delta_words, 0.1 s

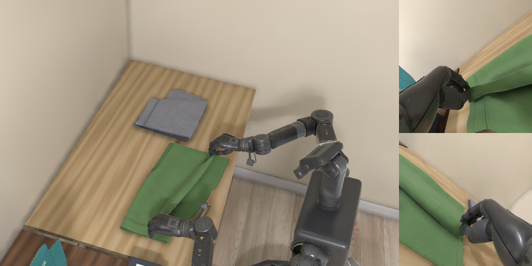R 183 1377 1164, -48 87 13, -84 -50 23, 0, tips 14 49 120, 24 58 126, 5 59 127, -12 50 121, -28 51 109. L -46 1380 787, -48 87 13, 84 50 -23, 0, tips 18 -48 121, 21 -61 126, 4 -52 123, -12 -51 122, -28 -53 109. Base. Camera 1424, 6 73 68, 100 -9 0

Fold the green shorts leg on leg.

R left 7 up 11 away 3 tipright 1t506529481i496475488m500483492r500500500l500500500 L left 4 up 5 away 1 tipaway 0t503468479i498528487m501507496r500500500l500499500 B500500500
